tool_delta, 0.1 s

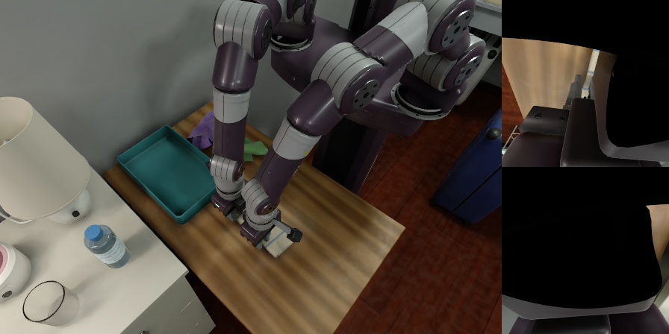R -61 749 401, 0 100 1, -67 1 -74, 17. L 12 749 321, 0 100 0, 68 0 73, 17. Base. Camera 790, -2 80 60, 100 2 0

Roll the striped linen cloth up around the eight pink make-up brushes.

R500500502 L500500502 B500500500
